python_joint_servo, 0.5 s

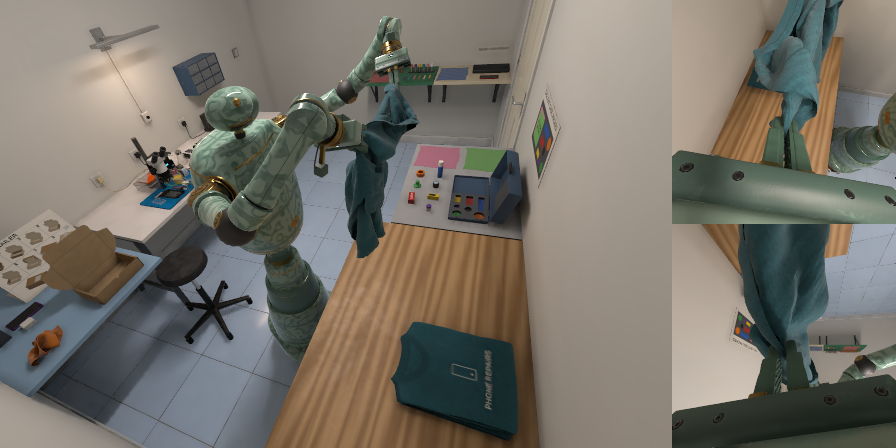R joints 110 35 -59 75 -100 107 109, 505 -127 1502, 24 70 -68, -97 10 -24, 8. L joints 107 44 -51 66 159 -129 -5, 505 263 1499, 25 -68 -69, -96 -10 -25, 4. Torso joints 468. Base. Camera 742 -780 1884, -35 66 -67, 93 35 -14
right.servo_j([1.920, 0.614, -1.034, 1.303, -1.751, 1.869, 1.900])
right.gripper.move(0.008)
left.servo_j([1.870, 0.771, -0.884, 1.145, 2.770, -2.250, -0.082])
left.gripper.move(0.004)
torso.move(0.468)
base.move(0.000, 0.000, 0.000)

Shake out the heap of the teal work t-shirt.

right.servo_j([1.917, 0.624, -1.056, 1.309, -1.734, 1.848, 1.900])
right.gripper.move(0.005)
left.servo_j([1.859, 0.778, -0.893, 1.151, 2.762, -2.233, -0.097])
left.gripper.move(0.001)
torso.move(0.479)
